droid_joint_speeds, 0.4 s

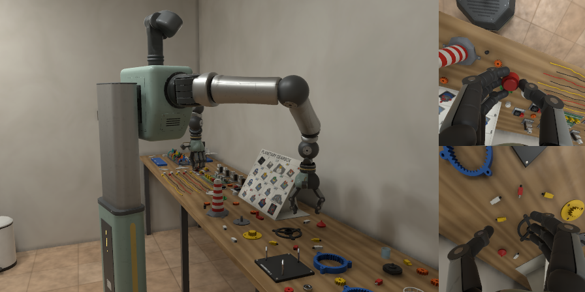R joints 94 65 -123 99 -62 -2 -6, 458 -426 144, -1 0 -100, -62 79 1, 65, tips 0 -42 145, 23 40 146, 0 41 146, -23 40 146. L joints 94 57 -114 124 -72 -9 66, 401 269 198, 0 0 -100, -1 100 0, 26, tips 0 20 144, 23 -13 145, 0 -24 148, -23 -12 145. Torso joints 843. Base. Camera -599 -1323 602, 58 80 -15, 81 -59 -1

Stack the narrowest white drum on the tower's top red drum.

[-0.15, 0.06, -0.01, -0.73, 0.12, 0.31, -0.63, 0.49, 0.000, 0.000, 0.000, 0.000, 0.000, 0.000, 0.000, 0.000, 0.000, 0.000, 0.000, 0.000, 0.16, -0.45, -0.05, 0.22, 0.01, 0.07, 0.64, 0.91, 0.000, 0.006, 0.003, 0.000, -0.003, 0.000, 0.000, 0.000, 0.000, 0.000, 0.000, 0.000, 0.005, 0.000, 0.000, 0.000]
